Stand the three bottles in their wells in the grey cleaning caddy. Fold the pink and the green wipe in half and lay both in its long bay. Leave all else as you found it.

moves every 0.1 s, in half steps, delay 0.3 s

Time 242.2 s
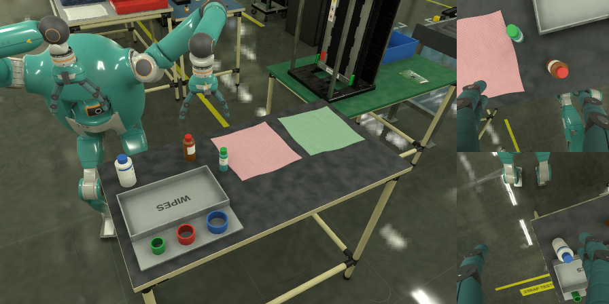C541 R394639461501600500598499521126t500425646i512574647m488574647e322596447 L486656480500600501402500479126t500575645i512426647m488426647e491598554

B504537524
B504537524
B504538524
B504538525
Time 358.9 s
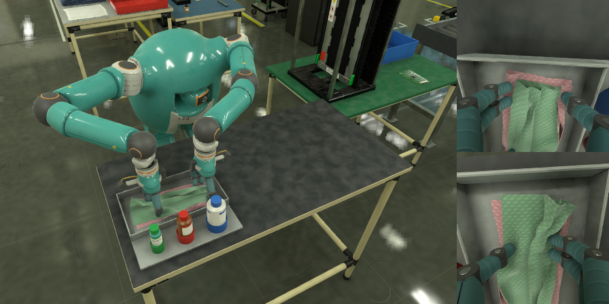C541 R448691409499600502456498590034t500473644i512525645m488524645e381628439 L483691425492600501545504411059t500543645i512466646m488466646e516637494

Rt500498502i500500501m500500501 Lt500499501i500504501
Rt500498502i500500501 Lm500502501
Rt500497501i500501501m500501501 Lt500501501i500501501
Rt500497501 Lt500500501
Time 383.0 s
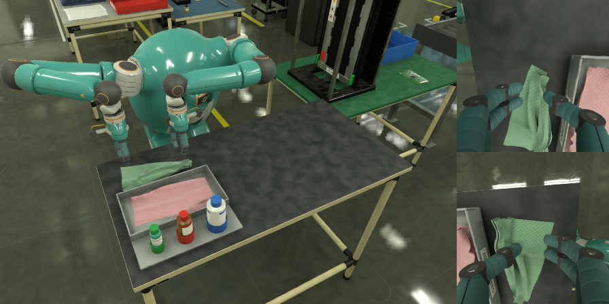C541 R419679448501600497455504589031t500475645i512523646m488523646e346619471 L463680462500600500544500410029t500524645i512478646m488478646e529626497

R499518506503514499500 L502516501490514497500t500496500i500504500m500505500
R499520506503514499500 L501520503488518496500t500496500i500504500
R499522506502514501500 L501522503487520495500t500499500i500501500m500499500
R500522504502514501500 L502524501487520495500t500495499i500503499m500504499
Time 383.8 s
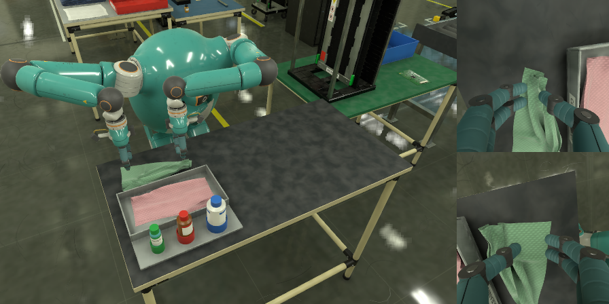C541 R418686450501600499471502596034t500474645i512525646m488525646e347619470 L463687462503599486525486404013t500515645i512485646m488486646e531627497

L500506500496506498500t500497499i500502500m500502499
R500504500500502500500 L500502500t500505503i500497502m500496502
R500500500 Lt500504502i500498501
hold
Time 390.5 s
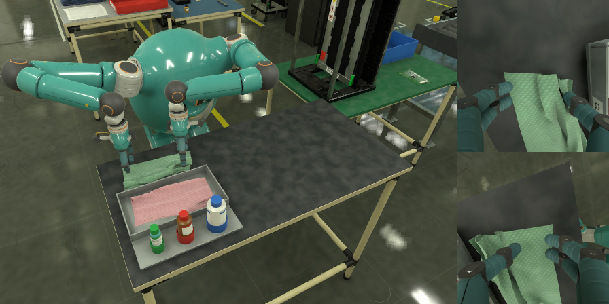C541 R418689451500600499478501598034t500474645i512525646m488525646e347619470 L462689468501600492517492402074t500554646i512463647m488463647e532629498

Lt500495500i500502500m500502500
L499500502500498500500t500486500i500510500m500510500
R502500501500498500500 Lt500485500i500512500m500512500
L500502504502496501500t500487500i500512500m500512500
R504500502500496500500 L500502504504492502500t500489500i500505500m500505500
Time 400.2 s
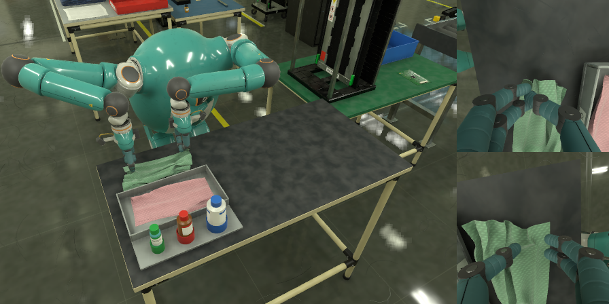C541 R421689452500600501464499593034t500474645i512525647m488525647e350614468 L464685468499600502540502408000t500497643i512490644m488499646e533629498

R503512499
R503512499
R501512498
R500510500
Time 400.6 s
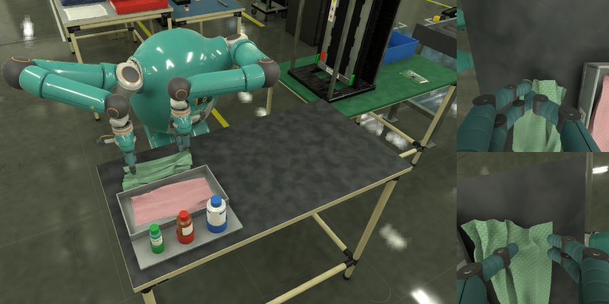C541 R422691451500600501465499593041t500470645i512528646m488529647e351616466 L464685468499600502540502408000t500497643i512490644m488499646e533629498

R499508502
R500506500
R500506500
R500506500
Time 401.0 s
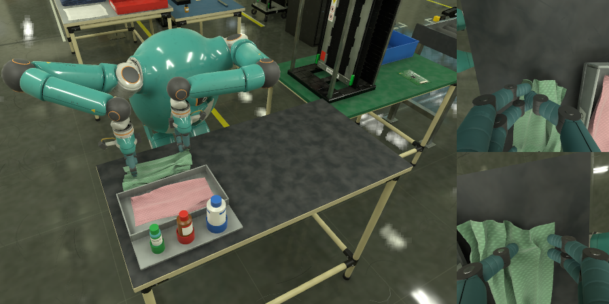C541 R422693451500600501465499593041t500470645i512528646m488529647e351616465 L464685468499600502540502408000t500497643i512490644m488499646e533629498

R500504500
R500504500
hold
Rt500500501
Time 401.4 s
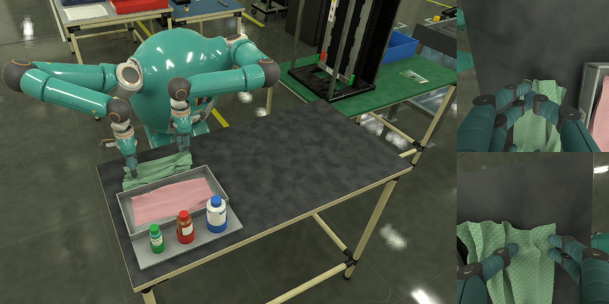C541 R422694451500600501465499594041t500471645i512529647m488529646e351617465 L464685468499600502540502408000t500497643i512490644m488499646e533629498

Ri500500501
hold
Rt500499501
R500504500500500500500t500505500i500495500m500495500
R502504496
R503504495t500506500i500494500
R504504493t500506500i500499500m500495500
R504504493m500495500
R502504492t500506499
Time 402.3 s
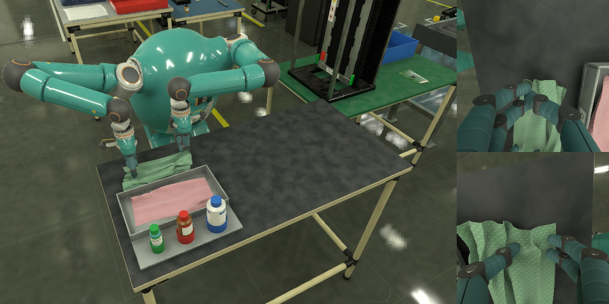C541 R422694450500600500465499594036t500474646i512529647m488525646e352617465 L464685468499600502540502408000t500497643i512490644m488499646e533629498

R502504492t500506499i500498499m500495500
R504504493t500506500i500498499m500495500
R504502493i500499499
R502502492500500500500t500504500i500499500m500495500
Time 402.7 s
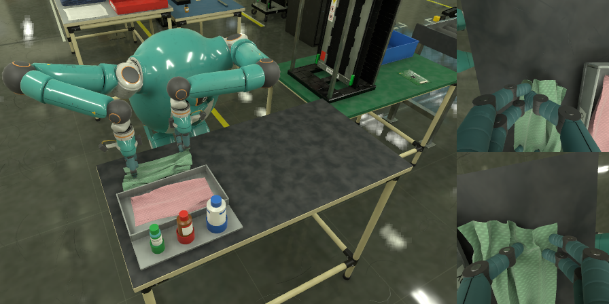C541 R422694449500600501465499594029t500480645i512532647m488520646e352618464 L464685468499600502540502408000t500497643i512490644m488499646e533629498

R502504492t500505500m500495500
R502504492502500501500t500504500m500499500
R503504490t500505500m500499500
R504504488t500505500
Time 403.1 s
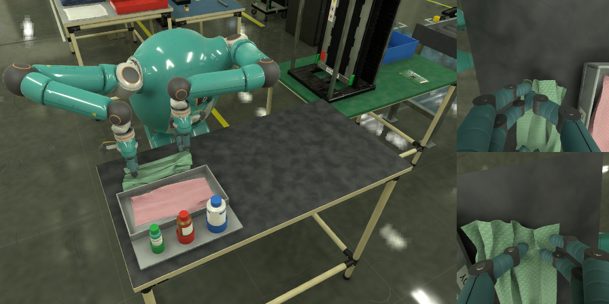C541 R423694448500600501465499593022t500486645i512531647m488517647e352619463 L465685468499600502540502408000t500497643i512490644m488499646e533629498

R503504490500500500500t500504500m500498499
R503504490t500505500m500497499
R502504492t500505500m500497499
Rt500505500m500497499
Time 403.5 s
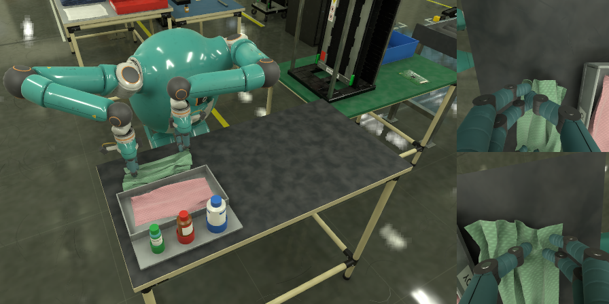C541 R423694447499600503464497593018t500491645i512531647m488521648e353620461 L464685468500600502540502408000t500497643i512490644m488499646e533629498

Rt500505500m500498499
Rt500504498i500495499m500494498
Rt500509495i500490498m500490497
Rt500513492i500486497m500487496
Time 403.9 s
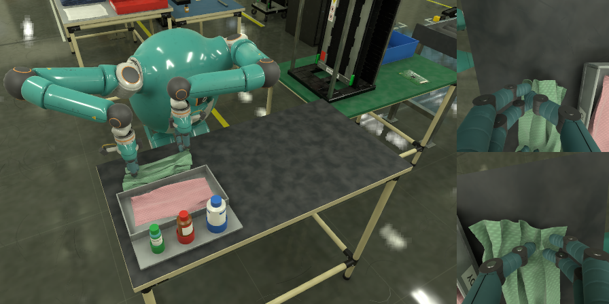C541 R424694445499600502464498593012t500497645i512531647m488521647e353621461 L465685468499600502540502408000t500497643i512490644m488499646e533629498

hold
R500502500t500508496m500491498
Ri500496499m500490497
R500502500
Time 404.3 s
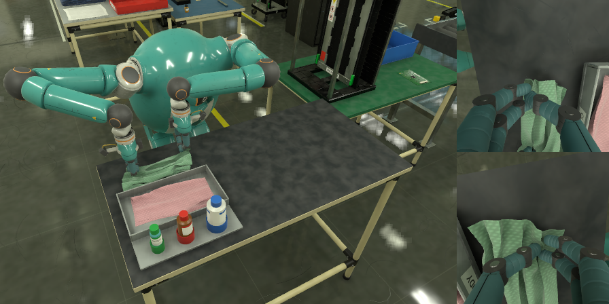C541 R424695446499600502465497593000t500504642i512520644m488515645e353621461 L464685468499600502540502408000t500497643i512490644m488499646e533629498

Rt500508496i500496499
hold
hold
Rt500508496m500489497
R500504500
Rt500509495
Ri500496499
R500504500
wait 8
R500502500
R500500500
R500496500
R500490500m500488496
R500482500
R500474500500498500500 L500498500
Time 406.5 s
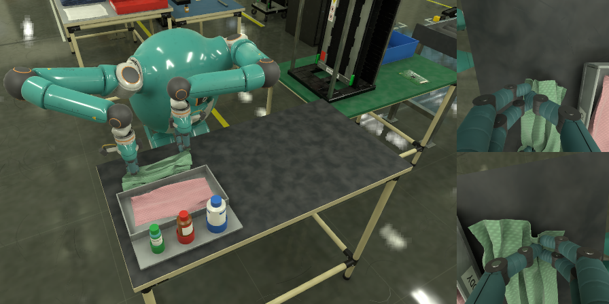C541 R424694446499600503464497593000t500504642i512518644m488515646e353621461 L464685468499600502540502408000t500497643i512490644m488499646e533629498

R501466503500496500500 L500492500
R501462503500496500500 L500484500
R499460502499496502500 L500476500500498500500
R499458502499496502500 L499472502
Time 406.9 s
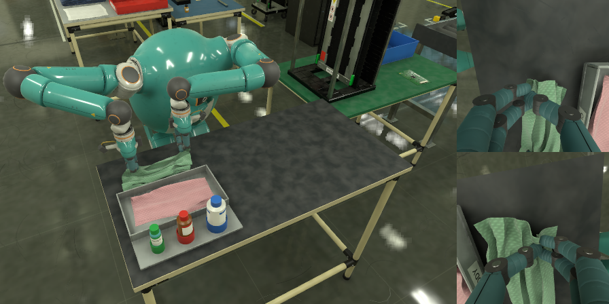C541 R424690446499600503464497593000t500504642i512517644m488515646e353619462 L464685468500600502540502408000t500497643i512490644m488499646e533629498

R499458502500496500500 L499472502500498500500
R499460502500496500500 L500472500
R501466503500496500500 L501476498500498500500
R501474503500496500500 L500482500
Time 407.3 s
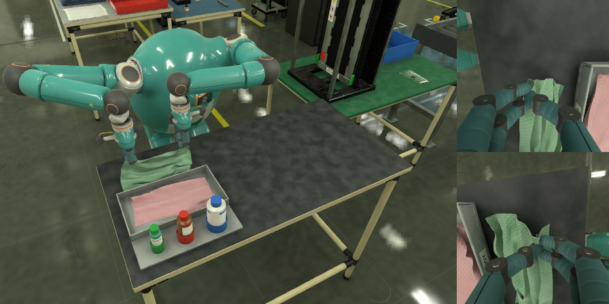C541 R424681446499600502461498592000t500504642i512517644m488515646e352618463 L464680468499600502541502409000t500497643i512490644m488499646e532626498

R500486500 L500490500
R500496500 L500496500
R500500500
hold
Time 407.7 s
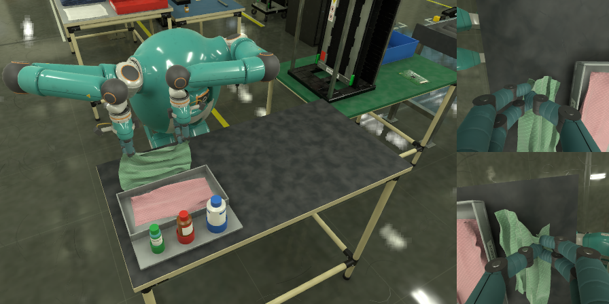C541 R424674447499600502458498591000t500504642i512517644m488515646e352617464 L464675468499600502542502409000t500497643i512490644m488499646e532623499

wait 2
R501484498 L501484498
R503466495498500499500 L502466496497498501500
R503444490496500498500 L503444495496498500500
R502430488496498498500 L504430493496500498500
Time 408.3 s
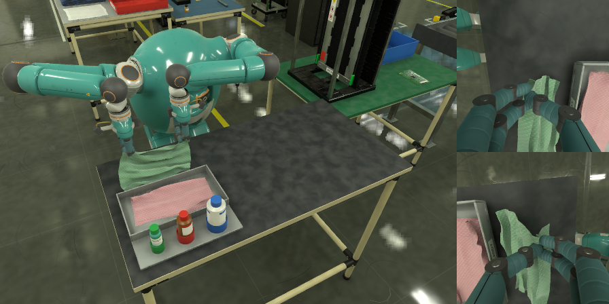C541 R424673447499600502458498591000t500504642i512517644m488515646e352617464 L464674468499600502542502409000t500497643i512490644m488499646e532623499

R502420488496498498500 L505420491496500498500
R505418487496498498500 L505418491496498498500
R505416487496500498500 L505416491495498497500
R503420486496500498500e534514461 L505420491
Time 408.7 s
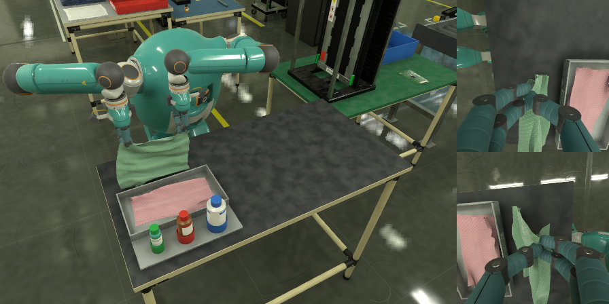C541 R424659444500600499457501590000t500504642i512517644m488515646e354618461 L465659466500600499542499409000t500497643i512490644m488499646e530615501

R504440488496498500500e527498476 L502438492496500498500
R505462491e514486491 L502462492
R503472490498500499500e508478502 L504472493498498499500
R503474490498500499500e503476506 L504474493498498499500
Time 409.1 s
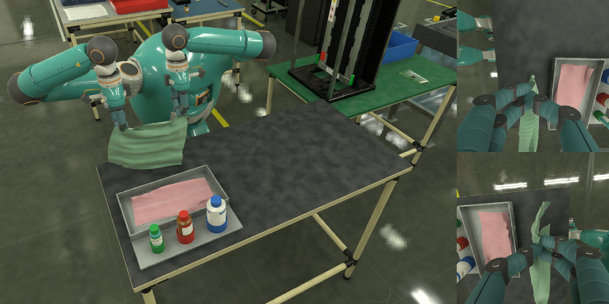C541 R425642441502600496457504590000t500504642i512517644m488515646e360621454 L466643464501600496543496410000t500497643i512490644m488499646e527606503

R502474492e502474508 L504474493
R504470488496500498500e505472507 L504472488496500498500
R508468481496500498500e509472505 L508470481
R509466475496498498500e513468505 L509468478496498498500
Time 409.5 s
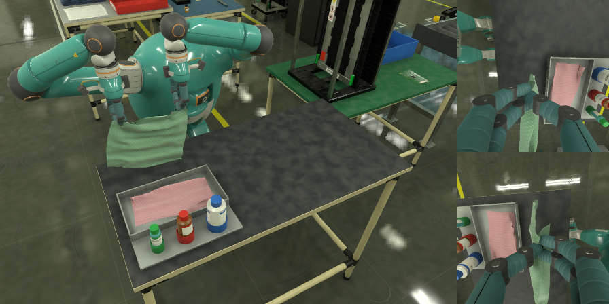C541 R426637439502600496456505590000t500504642i512517644m488515646e361616455 L467637462502600495544495410000t500497643i512490644m488499646e525603504

R508466472e517470502 L511466474
R512468465496500500500e520476497 L515470467496500498500
R516474457496500500500e524480493 L518476457496500498500
R521484452496498498500e526486489 L521484452496498498500
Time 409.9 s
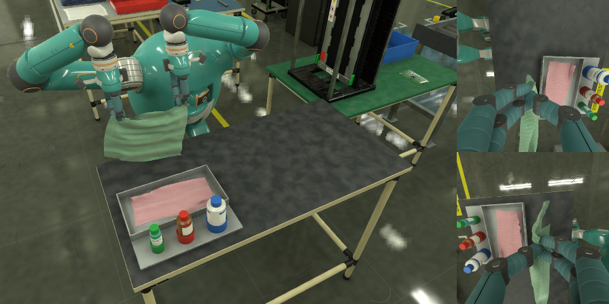C541 R427630434504600494456507589000t500504642i512517644m488515646e364609455 L469630458503600493545492411000t500497643i512490644m488499646e521600506

R522492450496500498500e526494485 L522492450496500498500
R522498450496500498500e528500481 L522496450496500498500
R522500450496500498500e528502481 L521500452496500498500
R518502457496500498500 L519502460496500498500
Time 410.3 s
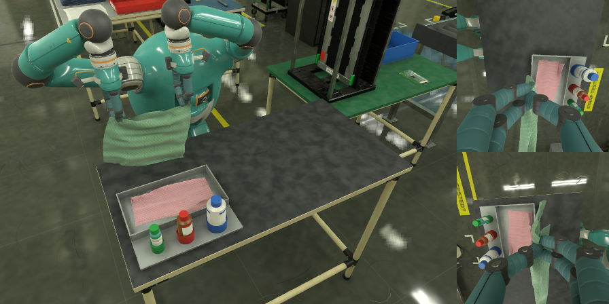C541 R431626425504600491455510589000t500504642i512517644m488515646e370606453 L473627448504600491545490411000t500497643i512490644m488499646e514599505

R515500467 L517500468496500498500
R509500482 L509498482
hold
L501500498
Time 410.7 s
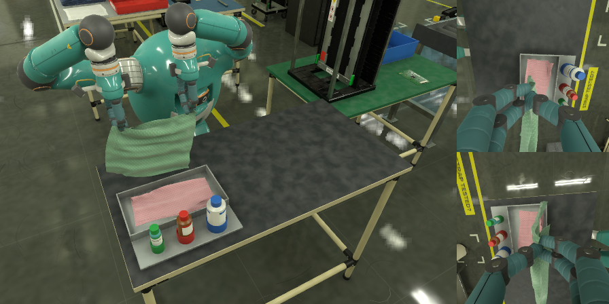C541 R435626415505599490456512589000t500504642i512517644m488515646e375606450 L477627439505599489545488411000t500497643i512490644m488499646e507600504

hold
hold
hold
hold
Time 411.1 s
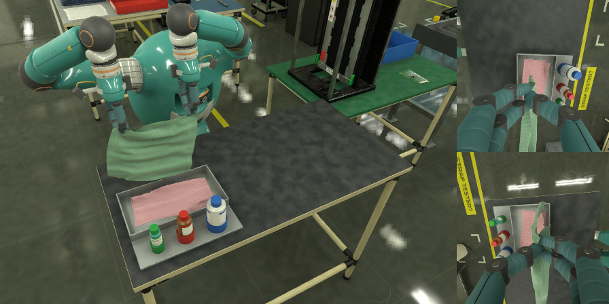C541 R435626415505599489456512589000t500504642i512517644m488515646e375606449 L477627438505599489544488411000t500497643i512490644m488499646e506600504

hold
hold
hold
hold
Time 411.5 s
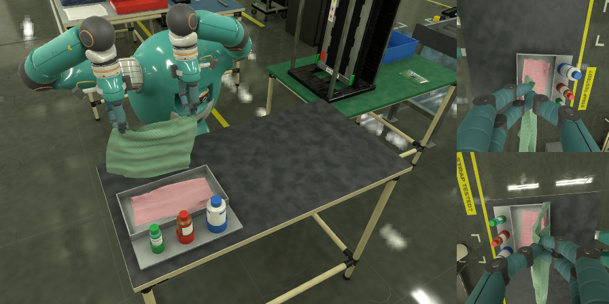C541 R435626415505599489456512589000t500504642i512517644m488515646e375606449 L477627438505599489545488411000t500497643i512490644m488499646e506600504

hold
R501510498 L501502498
R505522496 L500506496
R506532494 L501512494
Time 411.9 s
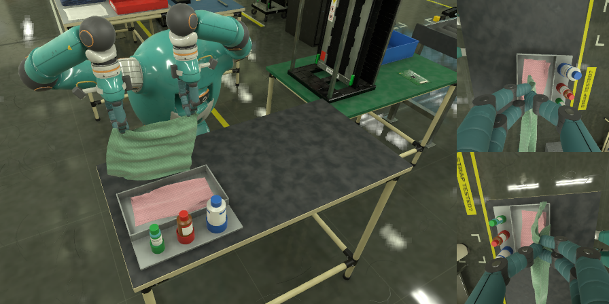C541 R435626415505599489456512589000t500504642i512517644m488515646e375606449 L477627438505599489545488411000t500497643i512490644m488499646e506600504

R506534494 L501514494
R506534494 L504514493
R506534494 L504514493
R506536494 L504514493
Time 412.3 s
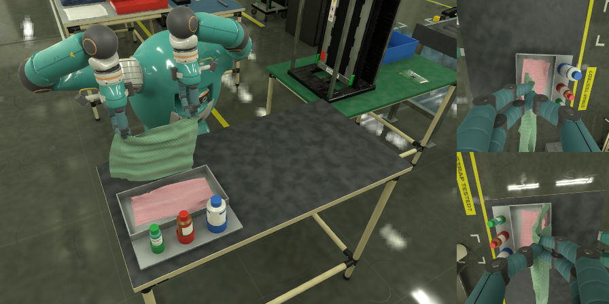C541 R436632413505599489456512589000t500504642i512517644m488515646e374608449 L478629437505599489545488411000t500497643i512490644m488499646e506601504

R507536495 L504514493
R507534495 L504514493
R506534494 L504512493
R506530494 L501510494
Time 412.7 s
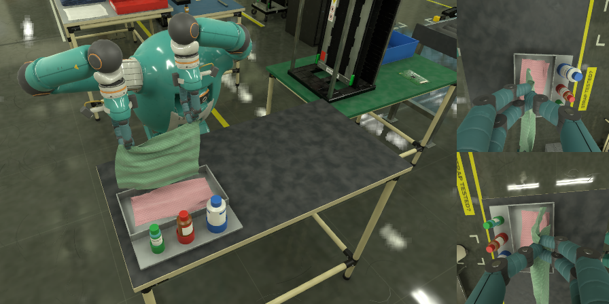C541 R438639412505599489456512589000t500504642i512517644m488515646e373610448 L478632435505599489545488411000t500497643i512490644m488499646e507603503

R505524496 L500508496
R501514498
R500506500
L500500500
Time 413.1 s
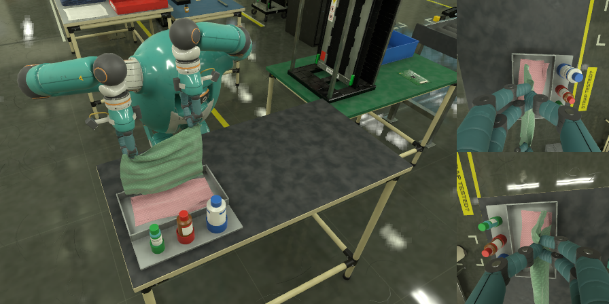C541 R439645411505599489456512589000t500504642i512517644m488515646e373612448 L479634434505599489544488411000t500497643i512490644m488499646e507604502

hold
hold
hold
hold
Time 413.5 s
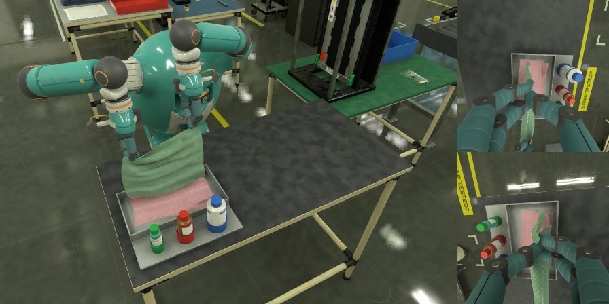C541 R439646411505599489456512589000t500504642i512517644m488515646e373612448 L479634434505599489545488411000t500497643i512490644m488499646e507604502

hold
hold
hold
hold
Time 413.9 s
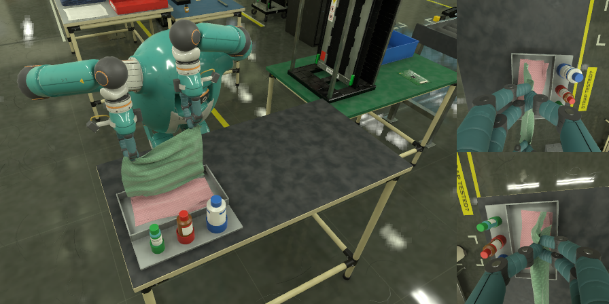C541 R439646411505599489456512589000t500504642i512517644m488515646e373612448 L479634434505599489545488411000t500497643i512490644m488499646e507604502

hold
hold
R497506505 L496508507
R493514512 L493516514
R492518516 L492520519
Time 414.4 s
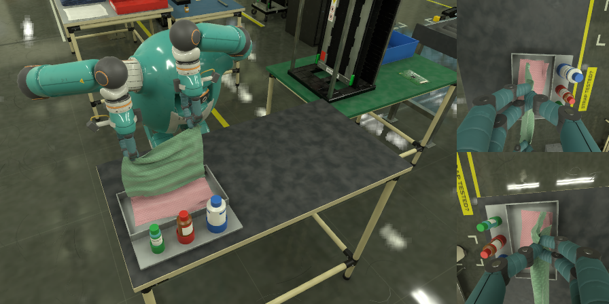C541 R439646411505599489456512589000t500504642i512517644m488515646e373612448 L479634434505599489545488411000t500497643i512490644m488499646e507604502

R493520514 L492520519
R495522509 L495522513502500501500
R500524500 L497522505
R506522489 L504522493
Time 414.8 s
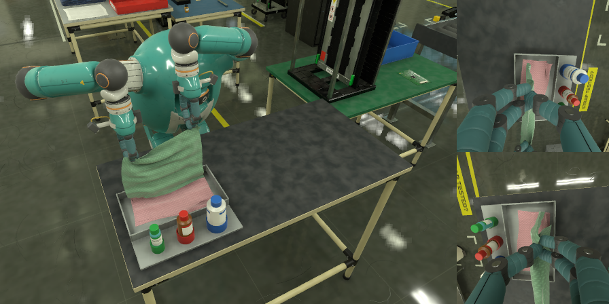C541 R438650414505599489456512589000t500504642i512517644m488515646e370614449 L477638438506599489544487411000t500497643i512490644m488499646e515605502

R509520482 L509522482
R511522479498500499500 L513522475
R512524477e509498496 L513524475498500499500
R512526477496500498500 L514528473495500497500
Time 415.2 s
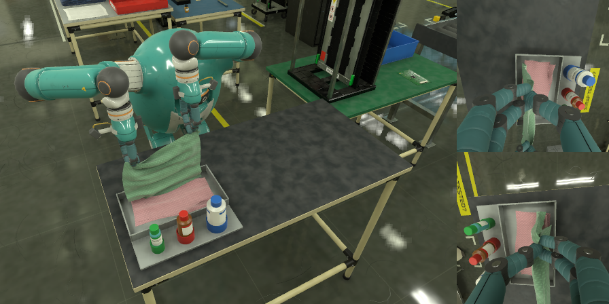C541 R438654412505599489456512589000t500504642i512517644m488515646e370615449 L478643437505599489545488411000t500497643i512490644m488499646e516608501

R515528476 L517532473495500497500
R513532475496500498500 L515532472495500497500
R514530473496500498500 L515532472495500497500
R513530475496500498500 L514532473495500497500
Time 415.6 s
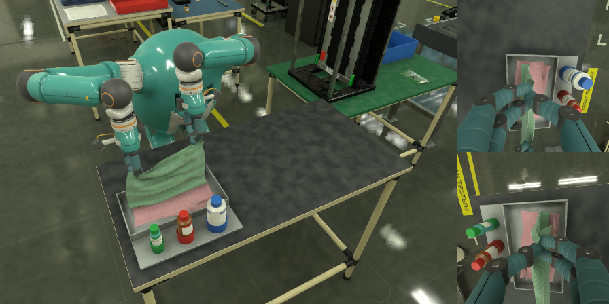C541 R441660407506599487456514589000t500504642i512517644m488515646e372615447 L481649431506599487544486412000t500497643i512490644m488499646e516611499

R513530475495500497500 L517532473495500497500
R515530476 L515532472495500497500
R513530475495500497500 L515534472495500497500
R513530475495500497500 L515534472495500497500
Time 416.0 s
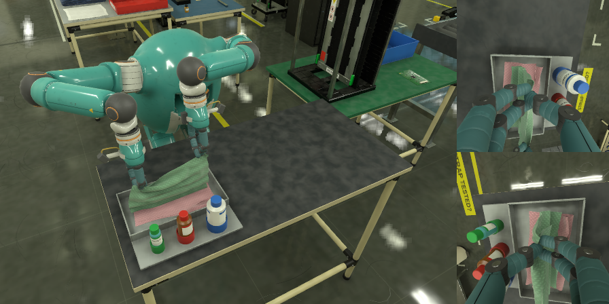C541 R444667401507599484456517588000t500504642i512517644m488515646e374616445 L484656425508598483544482412000t500497643i512490644m488499646e515615498

R513530475495500497500 L514532473493500496500
R515530476495500497500 L516534474493500496500
R515530476496500495500 L514534473495500497500
R511528479 L513530475495500497500
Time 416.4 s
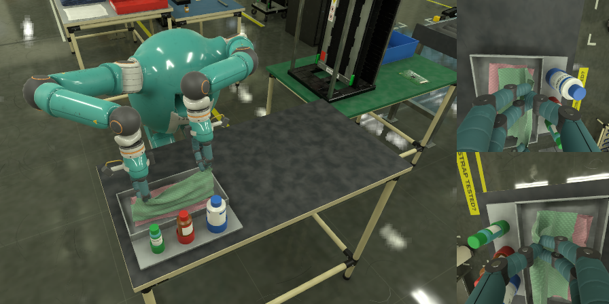C541 R447673396509598481456521588000t500504642i512517644m488515646e377618443 L487663419510597479544477413000t500497643i512490644m488499646e514620497

R508524481496498498500 L511524479495500497500
R506512489 L507514488
L502504496
hold
